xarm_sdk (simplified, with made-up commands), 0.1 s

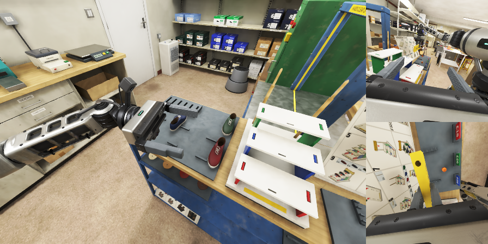R 221 -593 1055, -1 -1 -100, -90 43 1, 17. L 316 -5 1128, -30 -95 3, -95 30 0, 110. Base. Camera 122 1 1339, 72 0 -69, 1 -100 0
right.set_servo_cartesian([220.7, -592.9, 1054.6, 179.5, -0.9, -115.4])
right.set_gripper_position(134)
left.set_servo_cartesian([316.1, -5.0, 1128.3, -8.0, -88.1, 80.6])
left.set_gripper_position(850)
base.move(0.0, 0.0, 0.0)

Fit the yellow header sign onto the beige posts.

right.set_servo_cartesian([268.6, -566.2, 1089.3, 179.3, -0.5, -115.7])
right.set_gripper_position(2)
left.set_servo_cartesian([316.4, -5.0, 1128.5, -8.4, -88.1, 81.1])
